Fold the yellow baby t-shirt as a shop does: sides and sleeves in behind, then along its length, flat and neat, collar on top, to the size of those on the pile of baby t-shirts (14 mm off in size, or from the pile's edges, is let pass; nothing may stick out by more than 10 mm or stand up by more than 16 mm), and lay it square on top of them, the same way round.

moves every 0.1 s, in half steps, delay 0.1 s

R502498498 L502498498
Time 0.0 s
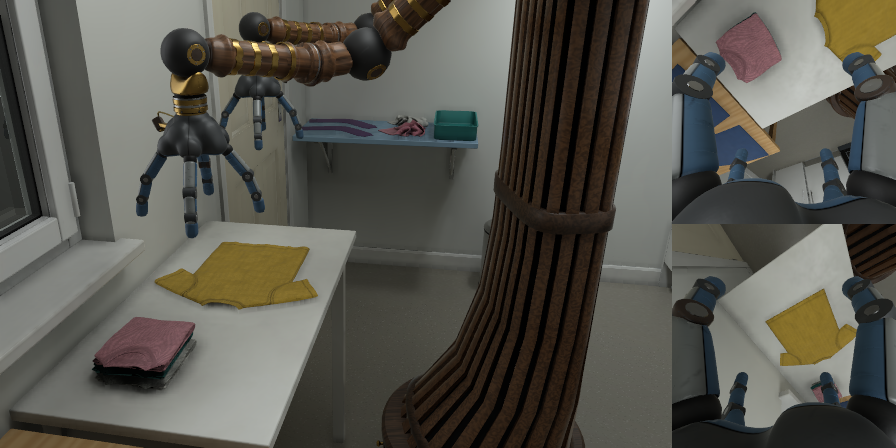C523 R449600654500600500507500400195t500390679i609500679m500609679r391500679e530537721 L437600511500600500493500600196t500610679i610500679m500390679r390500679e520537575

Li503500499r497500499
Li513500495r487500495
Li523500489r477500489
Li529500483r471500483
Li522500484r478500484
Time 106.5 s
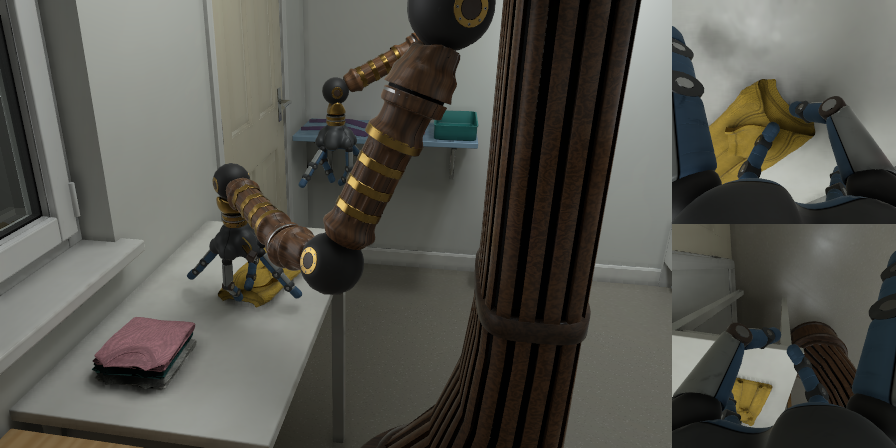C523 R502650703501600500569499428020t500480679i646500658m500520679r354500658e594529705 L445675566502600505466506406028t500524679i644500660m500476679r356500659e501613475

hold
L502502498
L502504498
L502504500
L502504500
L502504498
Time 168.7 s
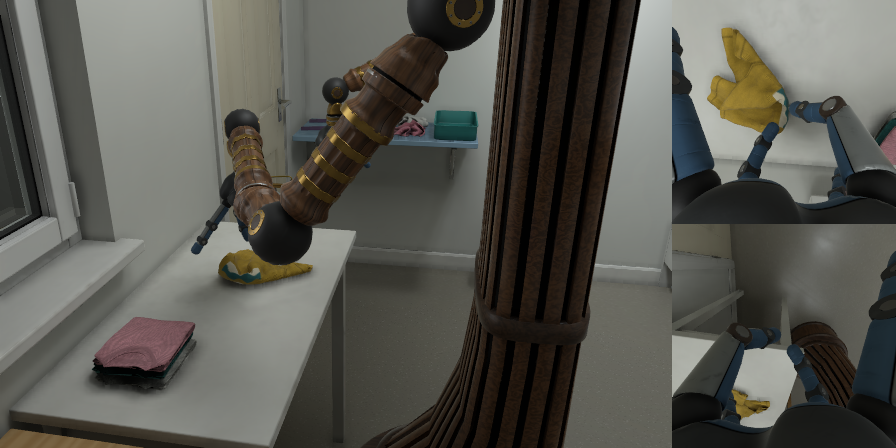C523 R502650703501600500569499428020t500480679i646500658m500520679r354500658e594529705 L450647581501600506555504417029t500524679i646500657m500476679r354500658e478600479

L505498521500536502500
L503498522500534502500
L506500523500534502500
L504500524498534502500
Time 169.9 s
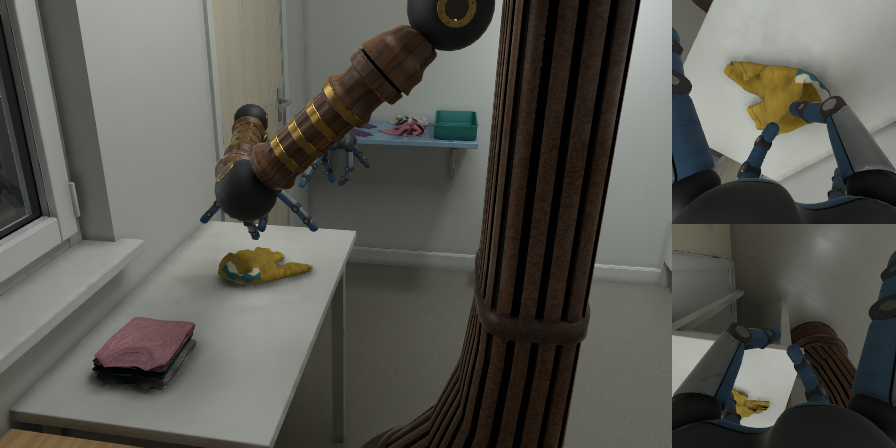C523 R502650703501600500569499428020t500480679i646500658m500520679r354500658e594529705 L452648598500600502478502403029t500524679i646500657m500476679r354500658e463585493

hold
hold
L503500506500514502500
L503500518498528502500
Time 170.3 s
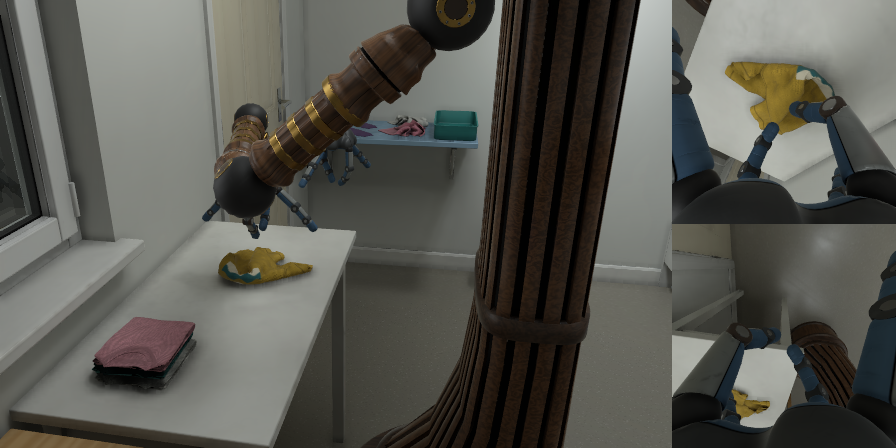C523 R502650703501600500569499428020t500480679i646500658m500520679r354500658e594529705 L452648599501600503475503403029t500524679i646500657m500476679r354500658e463585493

L502500524498534502500
L502500524498536500500
L503502522500536500500
L503502520500536502500
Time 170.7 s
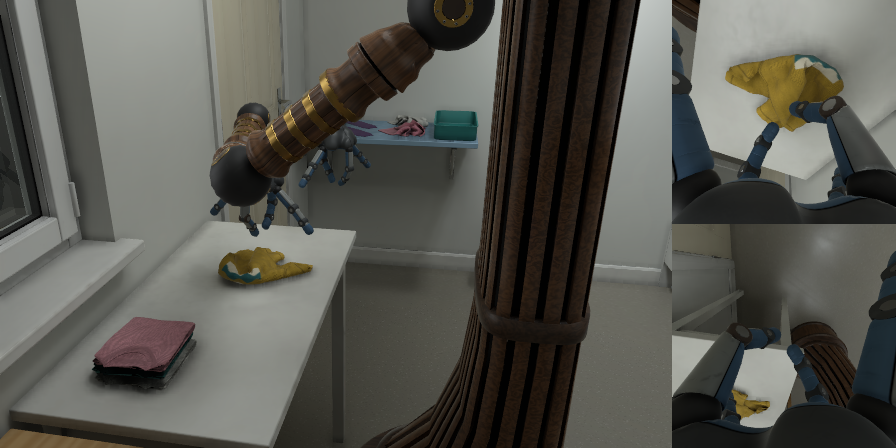C523 R502650703501600499569499428020t500480679i646500658m500520679r354500658e594529705 L452649604500600501452501412029t500524679i646500657m500476679r354500658e460580499

L505502519500536502500e486474530
L503502520500534500500
L503502520500534500500
L501502520500534500500
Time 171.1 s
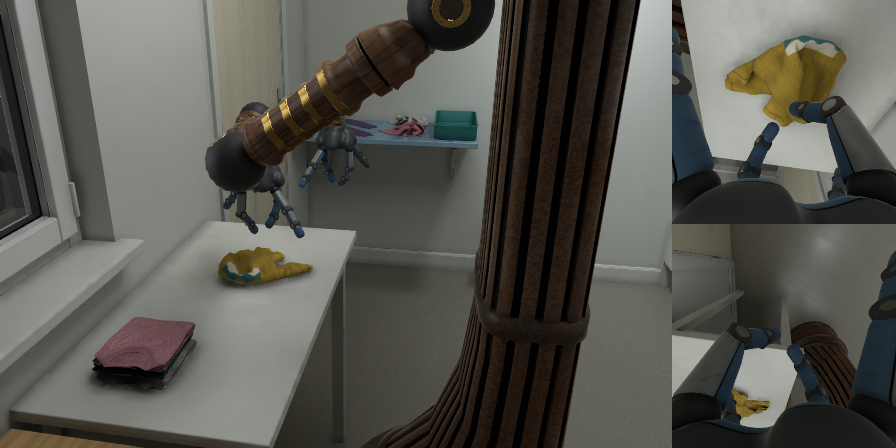C523 R502650703501600500569499428020t500480679i646500658m500520679r354500658e594529705 L453650609500600500430500429029t500524679i646500657m500476679r354500658e458576504

L503502518500536500500
L502502516500536500500
L502502514500534502500
L502504514500534502500
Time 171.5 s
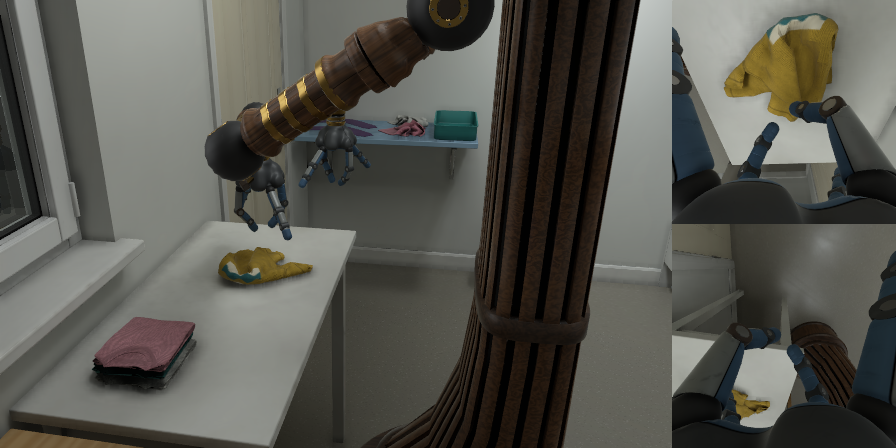C523 R502650703501600500569499428020t500480679i646500658m500520679r354500658e594529705 L453651613500600500413500451029t500524679i646500657m500476679r354500658e457572509

L502506514502534500500
L502506514502534500500
L502506514500536500500
L502506514500536500500e498482527
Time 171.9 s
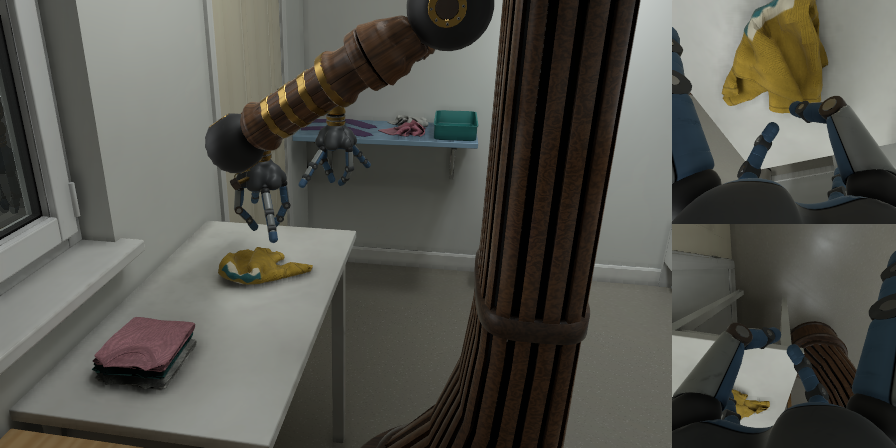C523 R502650703501600500569499428020t500480679i646500658m500520679r354500658e594529705 L453652617500600500403500475029t500524679i646500657m500476679r354500658e456570513

L502508514500534500500e500482524
L500508512500534502500
L502510512500536500500
L504510512502536500500
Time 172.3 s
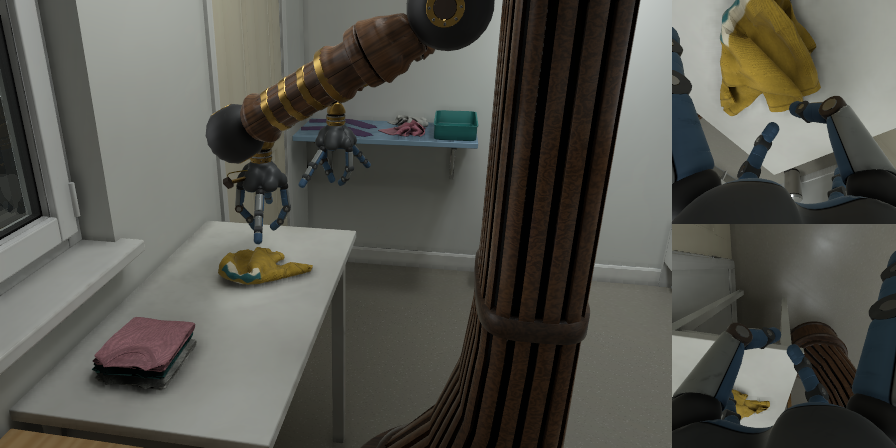C523 R502650703501600500569499428020t500480679i646500658m500520679r354500658e594529705 L453655620499600499400499502029t500524679i646500657m500476679r354500658e456566517

L502510512502534500500
L502512510500534500500
L502514510500534500500
L502514510500534502500
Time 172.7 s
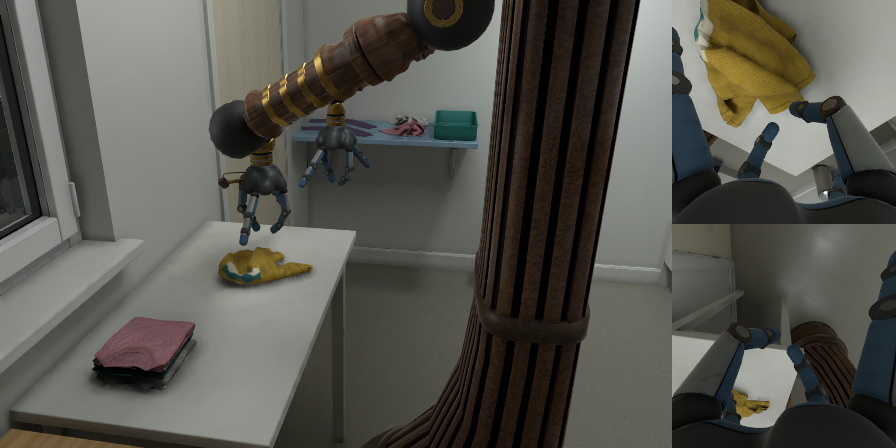C523 R502650703501600500569499428020t500480679i646500658m500520679r354500658e594529705 L453658623500600499404500530029t500524679i646500657m500476679r354500658e457565521

L501514508502536502500
L501514508502536500500
L501514508500534500500e508490525
L501514508500532500500
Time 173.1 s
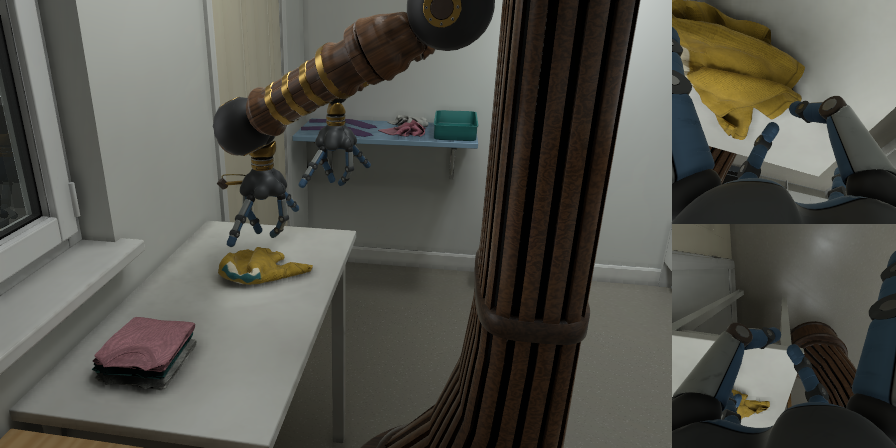C523 R502650703501600500569499428020t500480679i646500658m500520679r354500658e594529705 L453661626500600500416500554029t500524679i646500657m500476679r354500658e459565524

L503514506500530500500
L503514504500528500500
L503512504502526500500
L500510502502522502500
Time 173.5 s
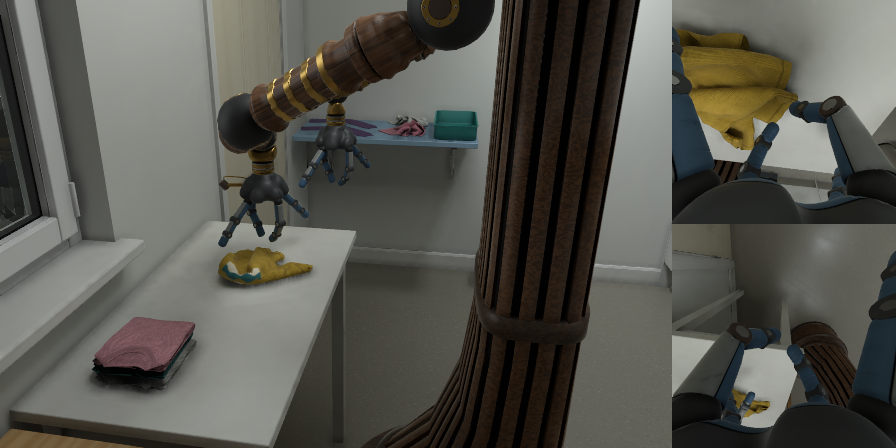C523 R502650703501600500569499428020t500480679i646500658m500520679r354500658e594529705 L453665628500600499431501573029t500524679i646500657m500476679r354500658e460564528

L502506500500514502500
hold
hold
hold
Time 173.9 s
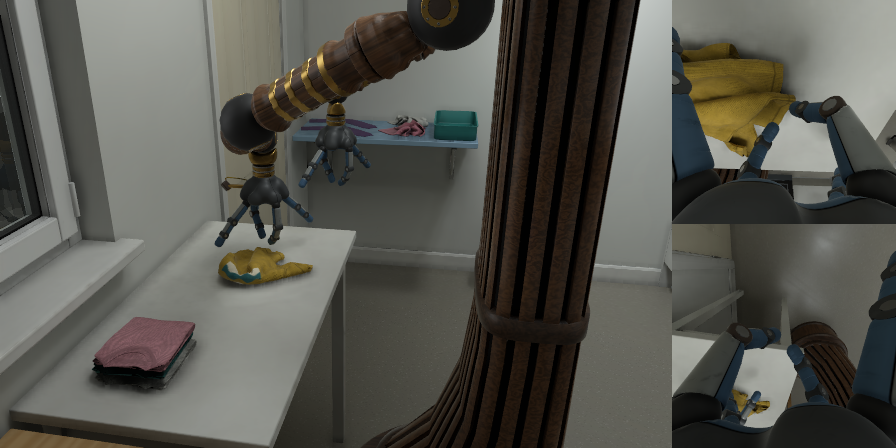C523 R502650703501600500569499428020t500480679i646500658m500520679r354500658e594529705 L453667628499600500440500580029t500524679i646500657m500476679r354500658e461564529

L501506496
L500514498
L500518498
L500520500502500500500
L500522500
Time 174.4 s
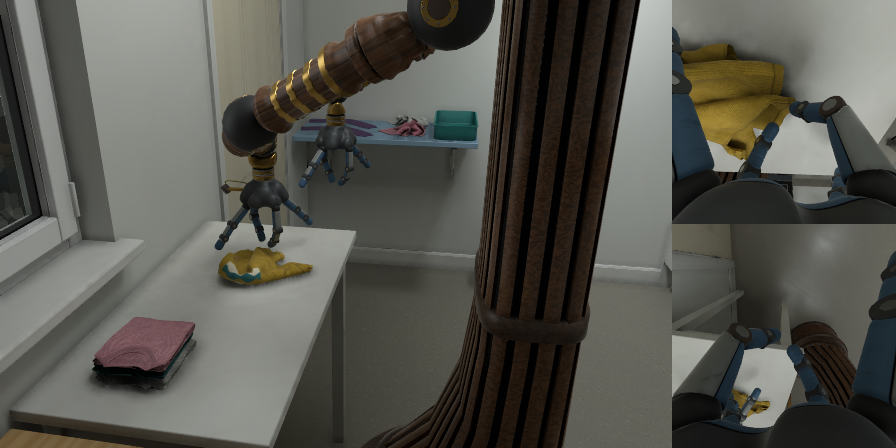C523 R502650703501600500569499428020t500480679i646500658m500520679r354500658e594529705 L453670628499600499440500580029t500524679i646500657m500476679r354500658e462565530

L500522498
L500518498
L500516498
hold
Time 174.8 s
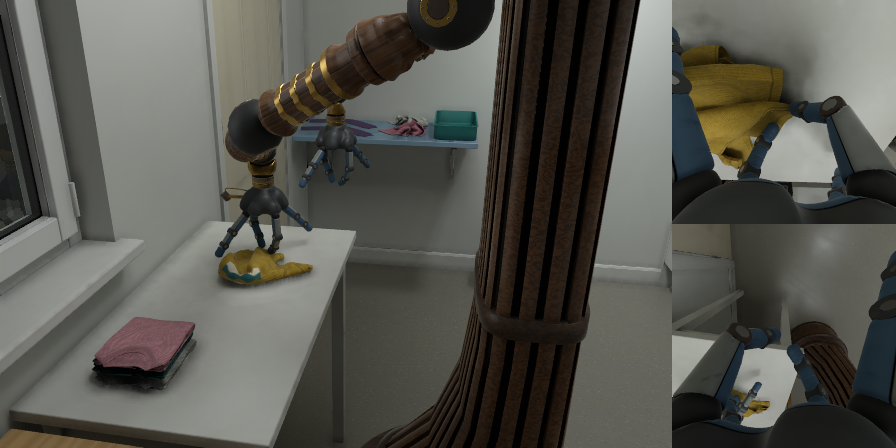C523 R502650703501600500569499428020t500480679i646500658m500520679r354500658e594529705 L452675629500600500440500580029t500524679i646500657m500476679r354500658e464567531

hold
hold
hold
L502498498500500498500
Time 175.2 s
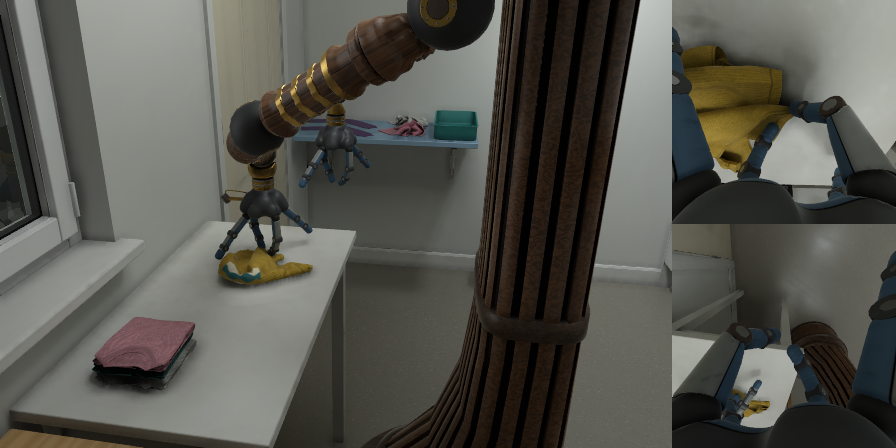C523 R502650703501600500569499428020t500480679i646500658m500520679r354500658e594529705 L452676629500600500440500580029t500524679i646500657m500476679r354500658e465568531

L502500498
hold
L502500498
L502500498
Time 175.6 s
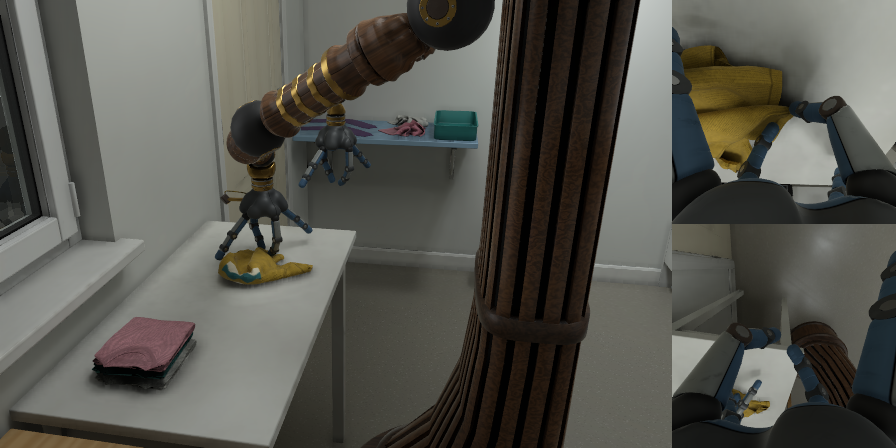C523 R502650703501600500569499428020t500480679i646500658m500520679r354500658e594529705 L452676629501600500440500580029t500524679i646500657m500476679r354500658e465568532

hold
L502500498t500498500m500502500
L501500496t500495498i499500502m500506497r502500501
L503500495t500490495i495500504m500514493r506500505
L505500493t500485492i492500506m500522488r508500506
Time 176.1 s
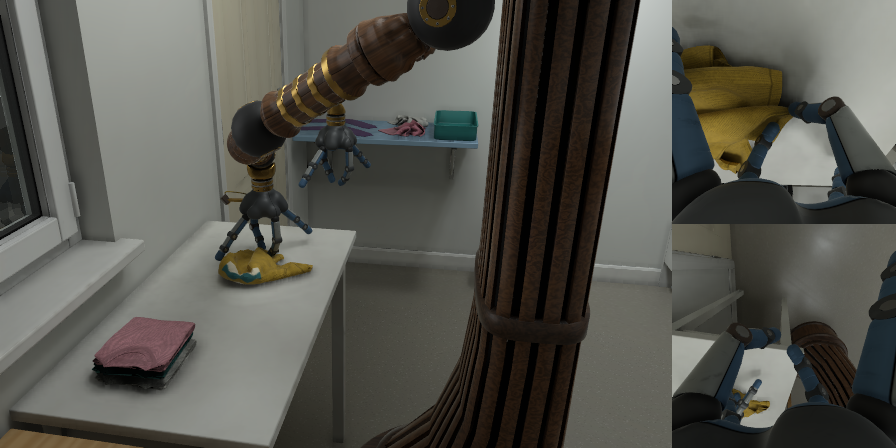C523 R502650703501600500569499428020t500480679i646500658m500520679r354500658e594529705 L452677629501600500440500580025t500522678i646500657m500478678r355500658e465568532

L505500493t500483490i492500506m500524485r508500506
L503502493t500486491i492500506m500521486r508500506
L503502495t500487492i492500505r508500505
L503502495i492500505m500519486r508500505
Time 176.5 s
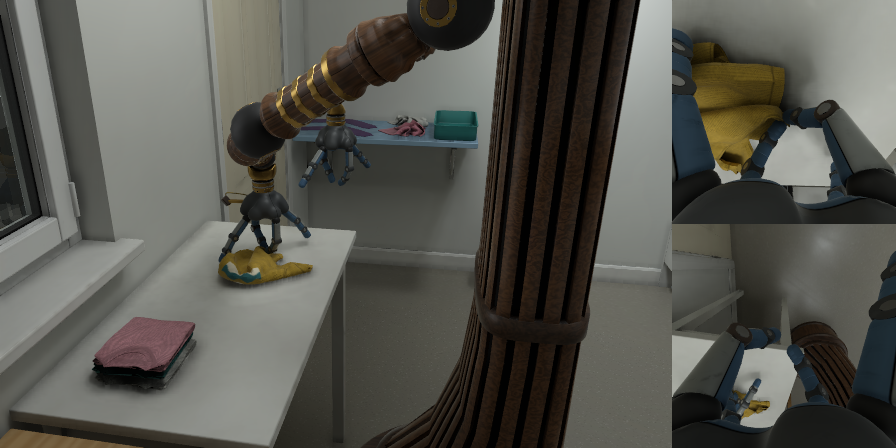C523 R502650703501600500569499428020t500480679i646500658m500520679r354500658e594529705 L453677628501600500440500580000t500511673i636500665m500492671r364500665e465569531

L505502495t500486491i492500505m500520486r508500505
L505504493i493500504r508500504
Lt500485491i493500504r508500504
L503502495i494500504m500521485r506500504
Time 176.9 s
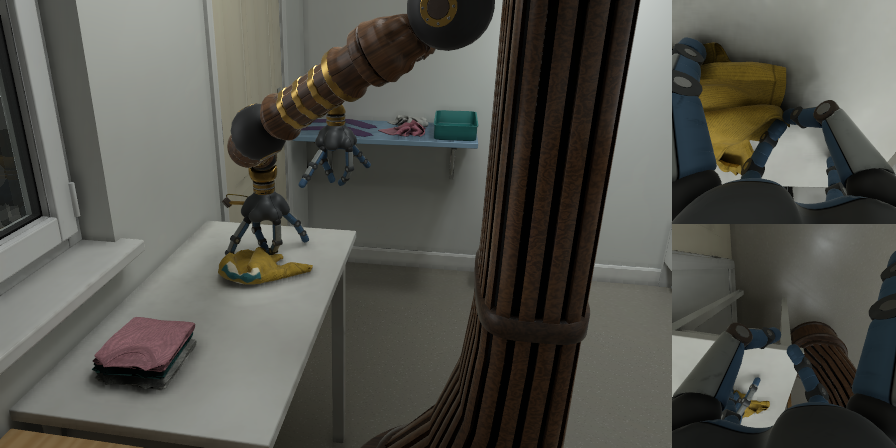C523 R502650703501600500569499428020t500480679i646500658m500520679r354500658e594529705 L453678627501600500440500580000t500511673i627500671m500492671r374500671e465569530

L503502495t500485490i495500503r504500503
Lt500485490i494500503m500522484r505500503
Li492500504r505500502
hold
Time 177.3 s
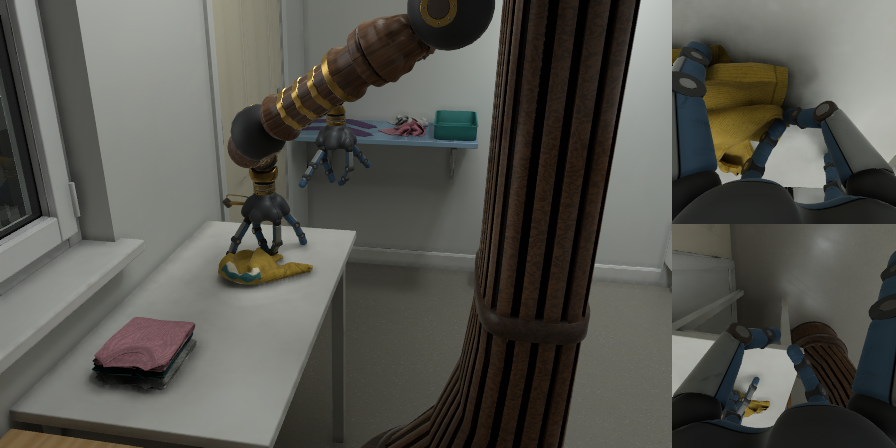C523 R502650703501600500569499428020t500480679i646500658m500520679r354500658e594529705 L453679627500600500440500580000t500511674i622500673m500492672r382500676e465569530

Lr502500501
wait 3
L502496498
L503494495
L503492495502498500500
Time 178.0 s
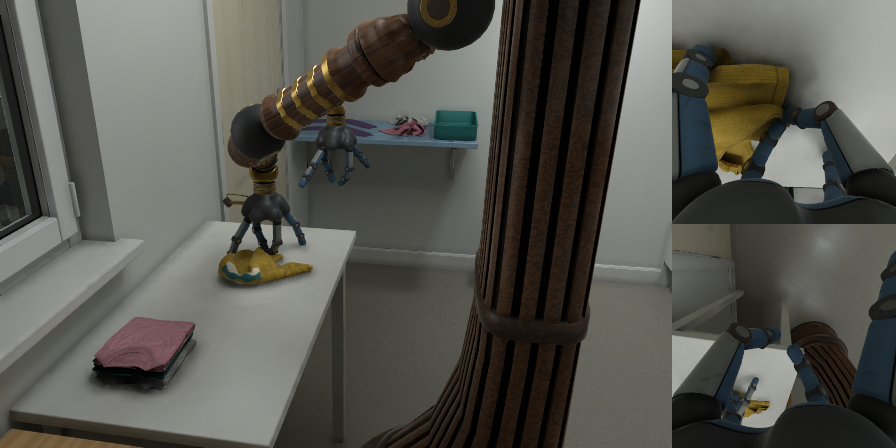C523 R502650703501600500569499428020t500480679i646500658m500520679r354500658e594529705 L453678627500600500440500580000t500511674i619500675m500492672r384500677e465569530

L503488495
L504486497
L502484498
L504482497502498500500
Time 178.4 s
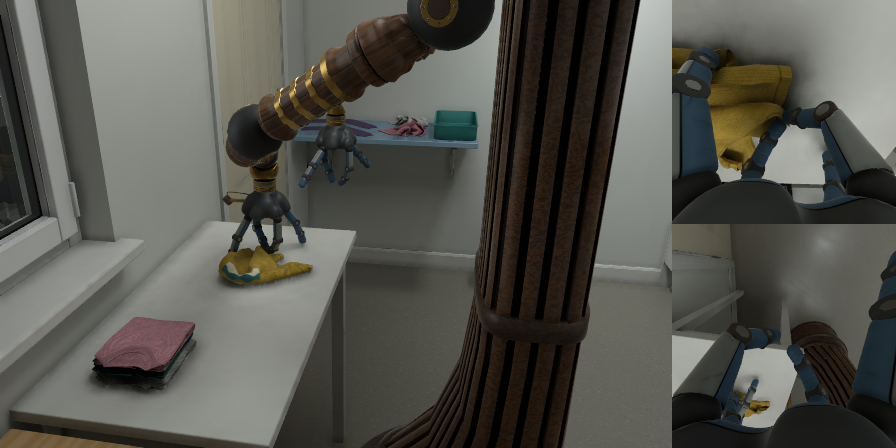C523 R502650703501600500569499428020t500480679i646500658m500520679r354500658e594529705 L454676627500600500439500579000t500511674i616500676m500492672r384500677e464569529

L503480495
L503478495500498498500
L503476495500496498500
L505476495500492500500
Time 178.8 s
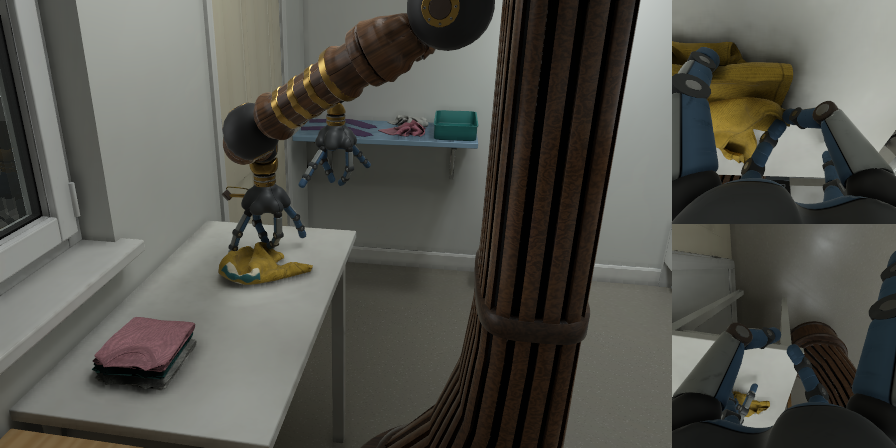C523 R502650703501600500569499428020t500480679i646500658m500520679r354500658e594529705 L454672627501600501438500578000t500511674i616500677m500492672r384500677e462568527

L509474495500490500500
L513470494500484500500
L515468492500478500500
L517468489500472500500
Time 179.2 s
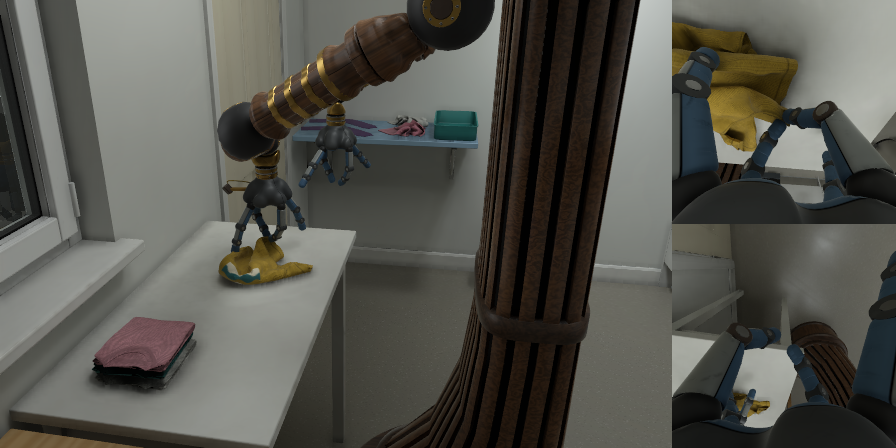C523 R502650703501600499569499428020t500480679i646500658m500520679r354500658e594529705 L456666626500600501430499571000t500511674i616500677m500492672r384500677e460567524

L521470489498468498500e495494495
L521472489498466498500
L519472489500466500500
L519474489500466500500
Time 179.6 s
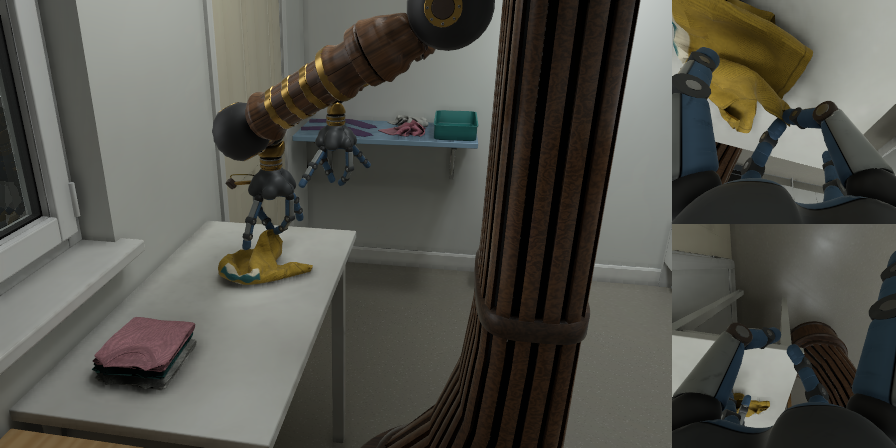C523 R502650703501600499569499428020t500480679i646500658m500520679r354500658e594529705 L460660624500600501415500552000t500511674i616500677m500492672r384500677e458567521

L518476487500466498500
L518480485500466498500
L516482485498466500500
L516482485498466500500
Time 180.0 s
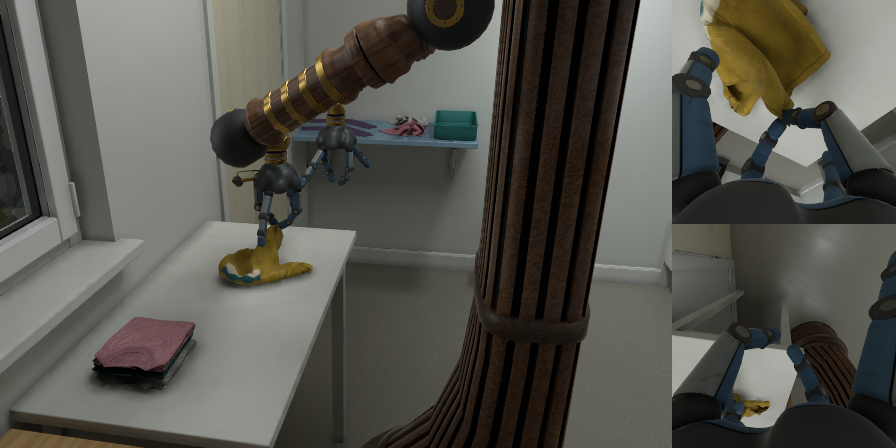C523 R502650703501600499569499428020t500480679i646500658m500520679r354500658e594529705 L463655621501600501404500528000t500511674i616500677m501492672r384500677e458569517

L516482485500466500500
L514484484500466500500e500506490
L513486482500466500500e501506492
L513486482500466498500
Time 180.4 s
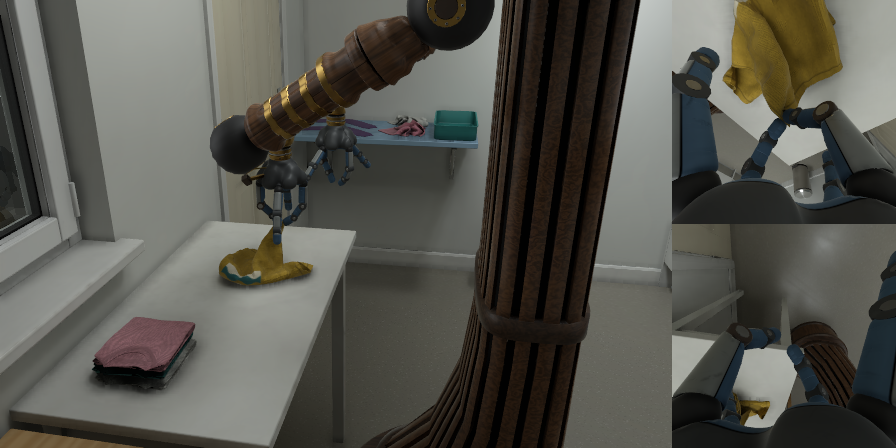C523 R502650703501600499569499428020t500480679i646500658m500520679r354500658e594529705 L466651618500600501400500502000t500511674i616500677m501492672r384500677e458571514

L514486484500466498500t500484489
L514488484500466500500
L513488482498466500500
L513490482498466500500
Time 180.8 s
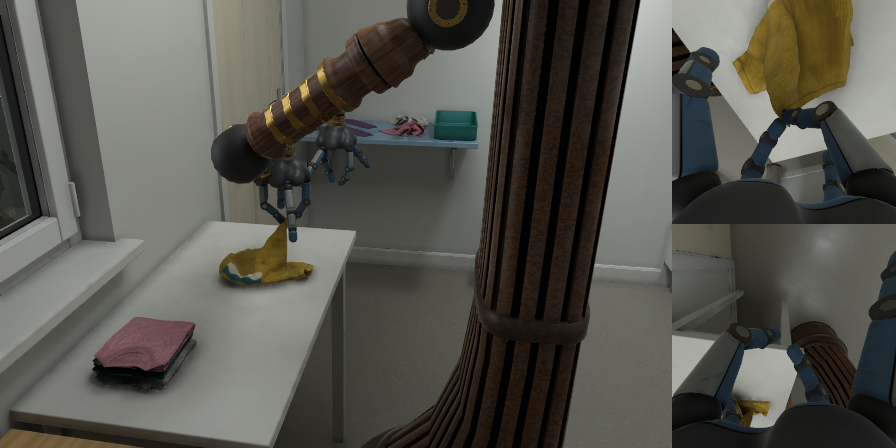C523 R502650703501600500569499428020t500480679i646500658m500520679r354500658e594529705 L469649615500600501403501475000t500511674i616500677m501492672r384500677e459574510

L513490482500466500500
L511492482500466500500
L511492482500466498500
L511494482500468498500e507512493
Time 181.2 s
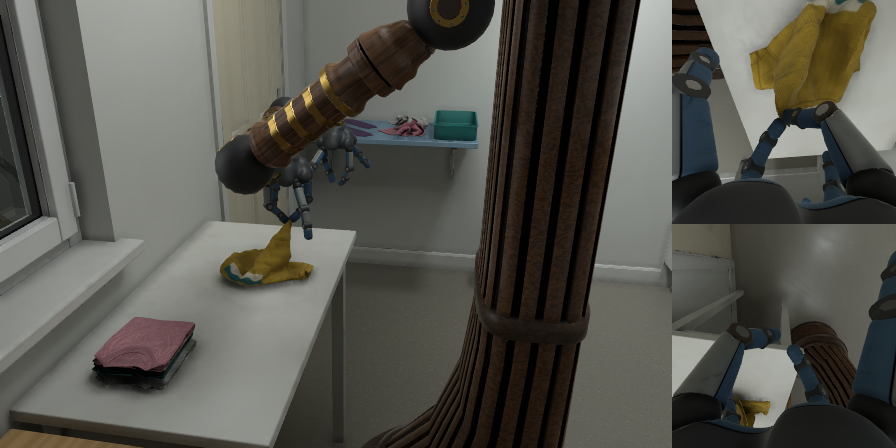C523 R502650703501600499569499428020t500480679i646500658m500520679r354500658e594529705 L471647612500600501413501451000t500511674i616500677m501492672r384500677e461579507

L510494484500472500500
L507496491498484500500
hold
L502498498
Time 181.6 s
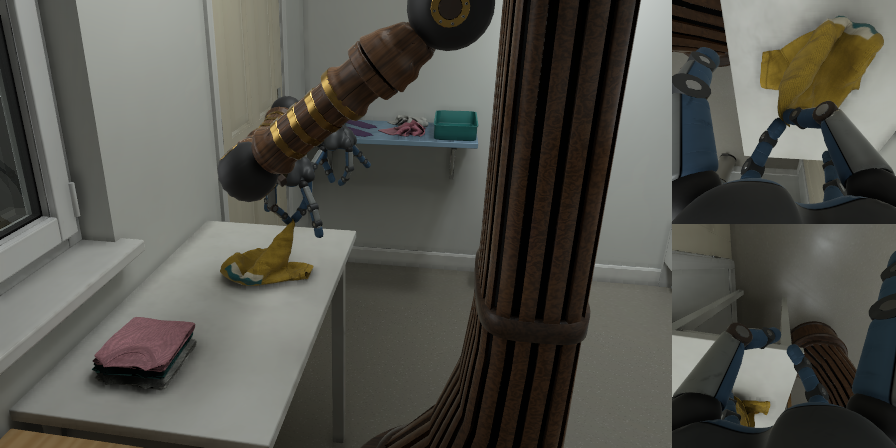C523 R502650703501600500569499428020t500480679i646500658m500520679r354500658e594529705 L473646609501600501423501437000t500511674i616500677m501492672r384500677e463581505

hold
hold
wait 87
L500492490502492502500
L501486480500482502500
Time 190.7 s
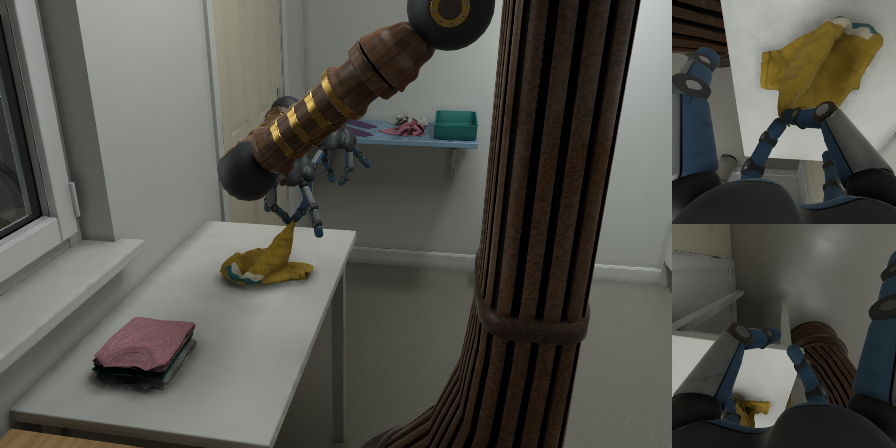C523 R502650703501600500569499428020t500480679i646500658m500520679r354500658e594529705 L473646609501600500422501437000t500511674i616500677m501492672r384500677e463581505

L502484475500478500500
L502484473500476500500
L500484472500474500500
L502484471500472500500
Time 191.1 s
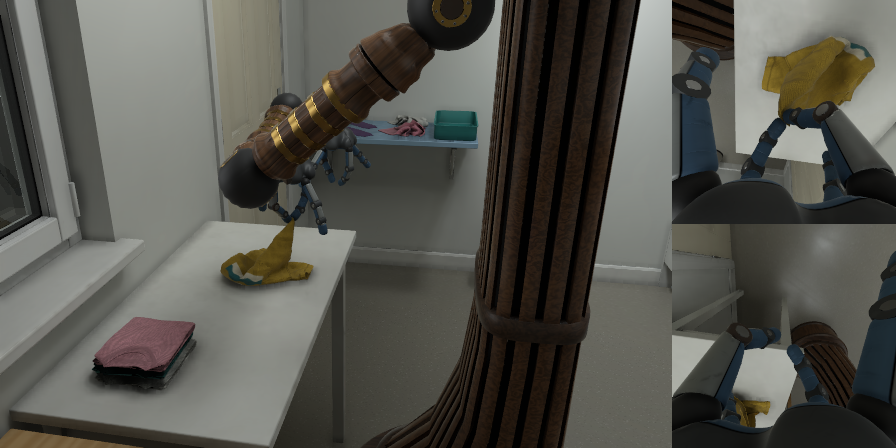C523 R502650703501600500569499428020t500480679i646500658m500520679r354500658e594529705 L473643605500600501433501426000t500511674i616500677m501492672r384500677e464584501

L499486468498470500500
L501488465498468500500e507512479
L500488464500468500500e496500474
L500490464500466500500e486490474
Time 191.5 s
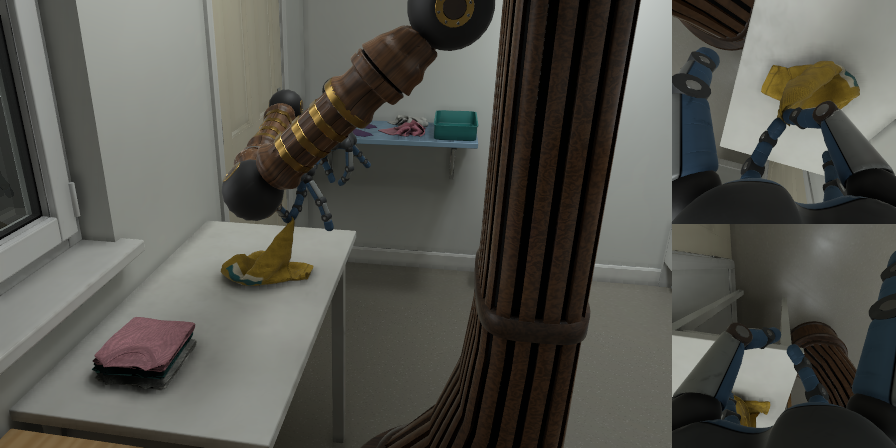C523 R502650703501600499569499428020t500480679i646500658m500520679r354500658e594529705 L472640598500600501452500412000t500511674i616500677m501492672r384500677e466587495

L498490462500464500500e482486472
L500492462500466498500e482486472
L500496462500466498500e484486472
L500498462498464498500e486484472
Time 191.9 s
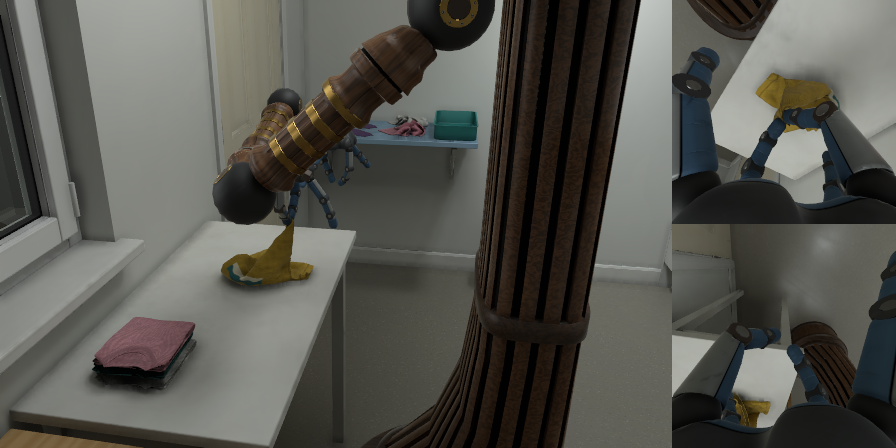C523 R502650703501600499569499428020t500480679i646500658m500520679r354500658e594529705 L472639591499600501476501403000t500511674i616500677m501492672r384500677e463586487

L498500462498464500500e485484470
L498504462500466500500e489488467
L500508460500466498500e503504467
L498512460500464498500e515516467
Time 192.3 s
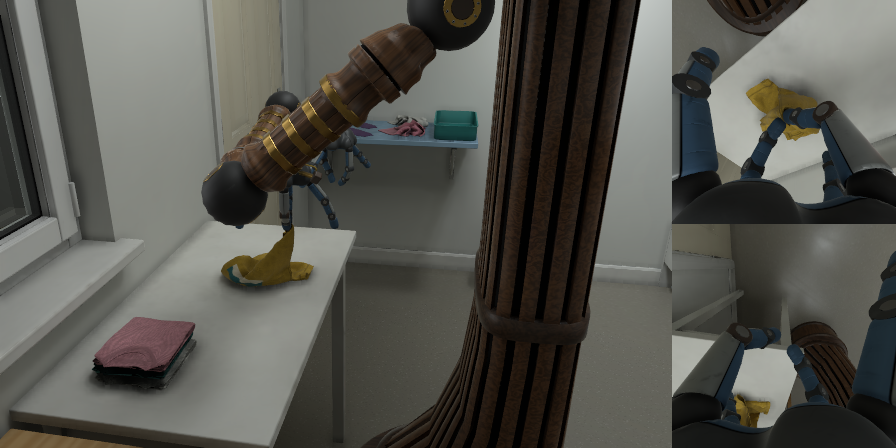C523 R502650703501600499569499428020t500480679i646500658m500520679r354500658e594529705 L471639583499600501504501400000t500511674i616500677m502492672r384500677e460583479

L498514462500464500500e509510466
L498516460500466500500e501498467
L498518460500466500500e509504466
L498520460500464498500e523518466
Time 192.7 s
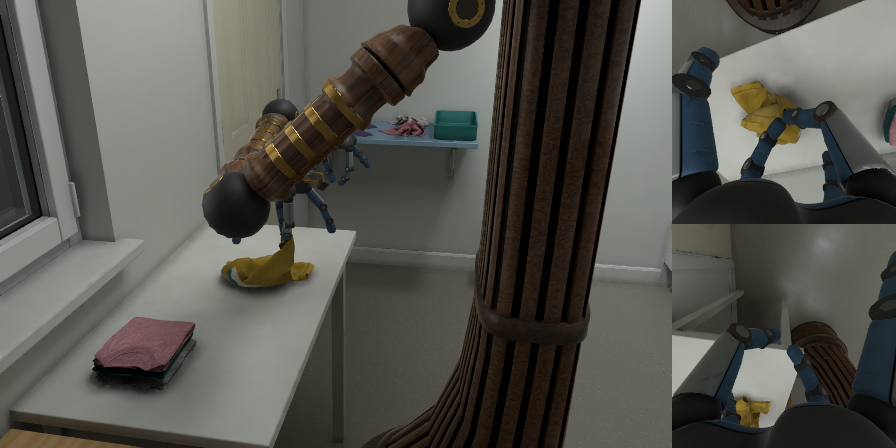C523 R502650703501600499569499428020t500480679i646500658m500520679r354500658e594529705 L471642574499600501530501405000t500511674i616500677m502492672r384500677e462585470

L498522460498464498500
L498522462498466500500
L500522464500468500500
L499522464500470500500
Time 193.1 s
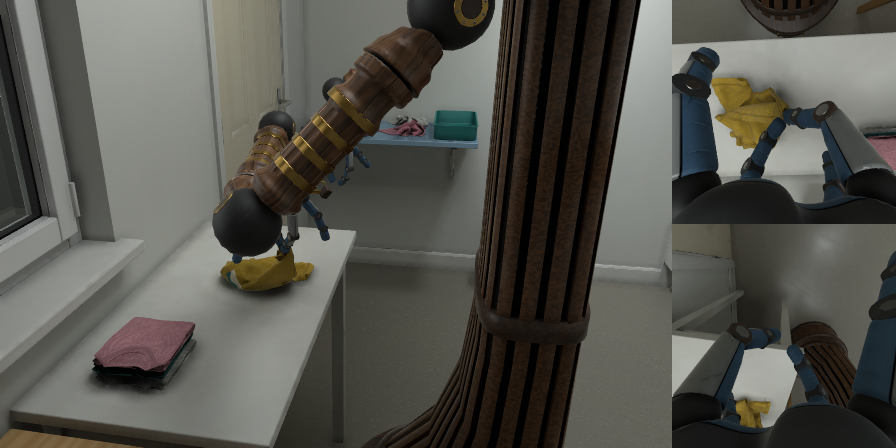C523 R502650703501600500569499428020t500480679i646500658m500520679r354500658e594529705 L470647566500600500555500416000t500511674i616500677m502492672r384500677e469590462

L497524466500470500500
L499524468500472500500
L497524470500474502500
L500526472498476500500
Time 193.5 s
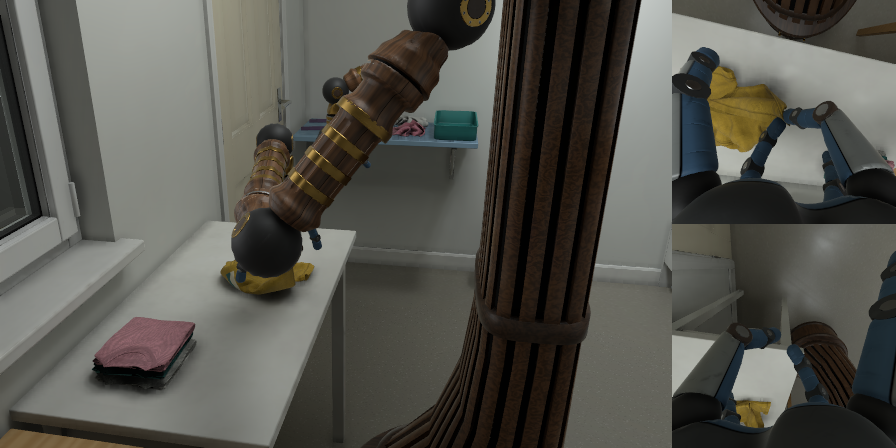C523 R502650703501600499569499428020t500480679i646500658m500520679r354500658e594529705 L469653559500600501573500431000t500511674i616500677m502492672r384500677e477595455

L498526474500476500500
L498524476500478500500e521510481
L498522476500480500500
L498522476500482500500
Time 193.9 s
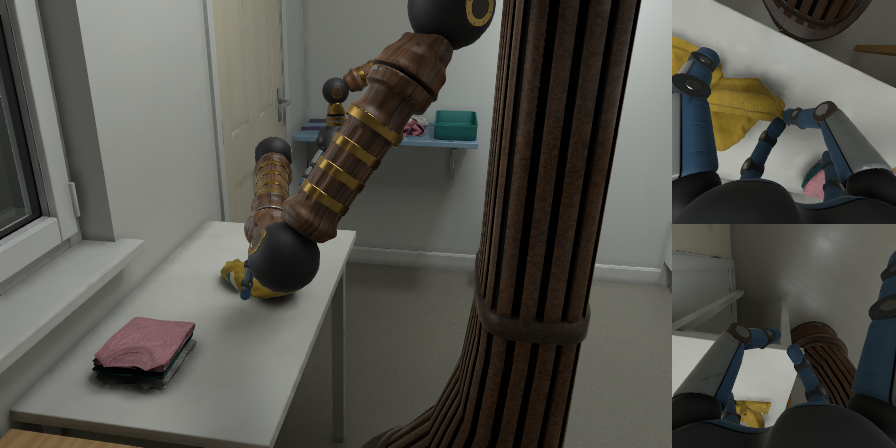C523 R502650703501600499569499428020t500480679i646500658m500520679r354500658e594529705 L469659554500600501584500445000t500511674i616500677m502492672r384500677e483599450

L499522480500484500500
L500522484500488500500
L502520486500488500500
L500516486500490502500
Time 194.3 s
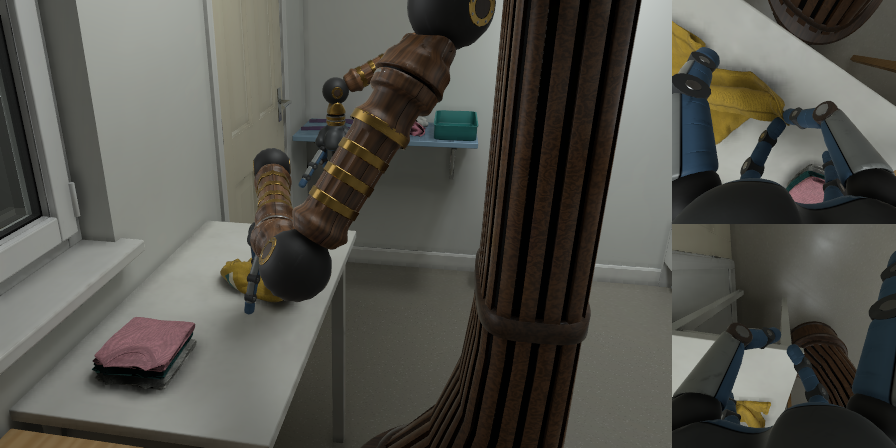C523 R502650703501600500569499428020t500480679i646500658m500520679r354500658e594529705 L468664550500600501590500456000t500511674i616500677m502492672r384500677e488601447

L500508490500494502500
hold
hold
hold
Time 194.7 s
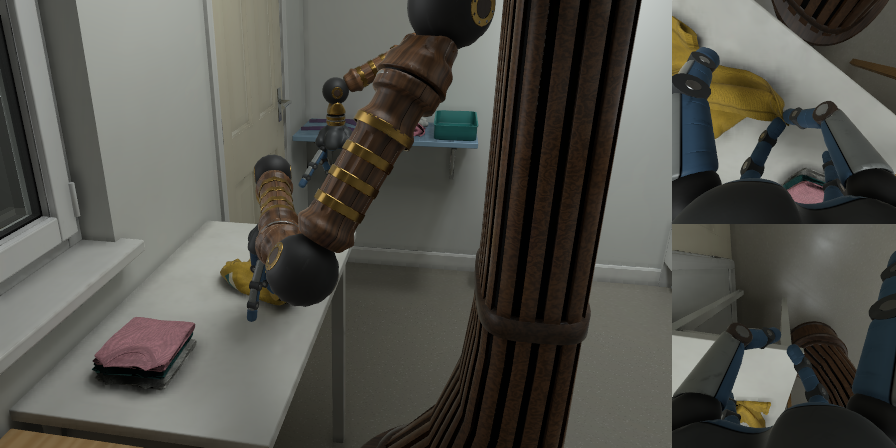C523 R502650703501600500569499428020t500480679i646500658m500520679r354500658e594529705 L468666548499600501592501461000t500511674i616500677m502492672r384500677e490601445

hold
R493498479500498500500t500495500m500504500
R484498460
R476498449500496500500t500497500m500504500
R473498443500494500500
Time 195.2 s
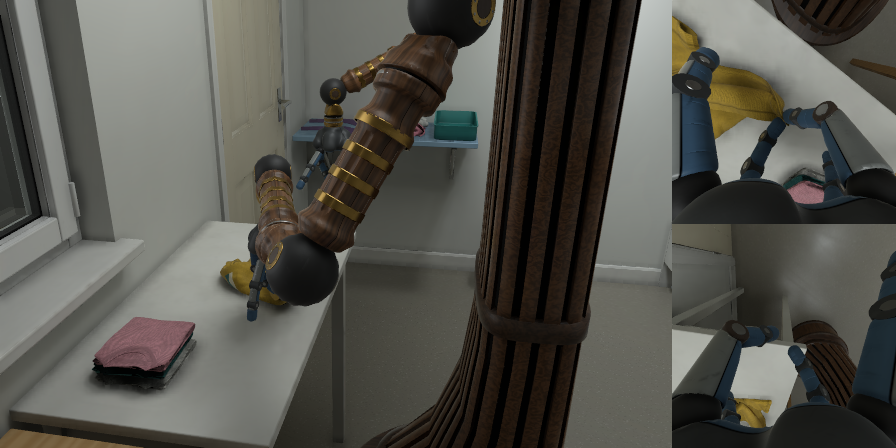C523 R500650698501600499570499429027t500476679i646500658m500523679r354500658e592530705 L468666548499600501592501461000t500511674i616500677m502492672r384500677e490601445

R473498439
R472498437500496500500
R470498434500494502500
R467498430500492502500
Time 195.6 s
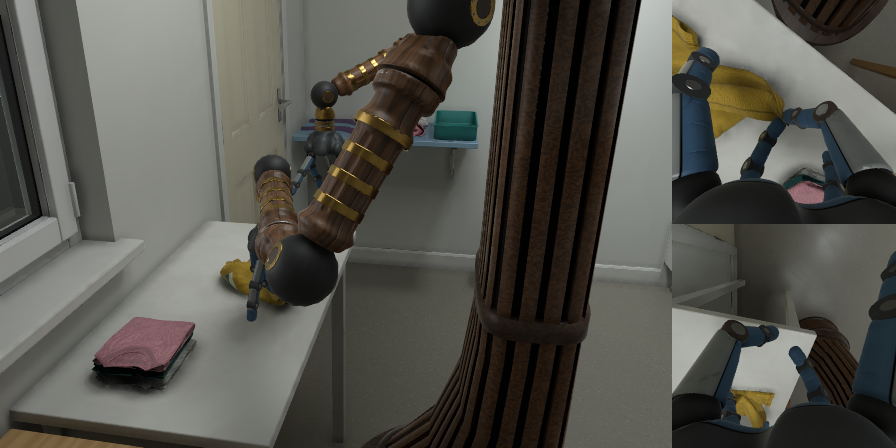C523 R493650685501600500573499431029t500476679i646500658m500524679r354500658e586533706 L468666548499600501592501461000t500511674i616500677m502492672r384500677e490601445

R466498426500494500500
R466500424500494500500
R466500422500494500500
R466500424500494500500
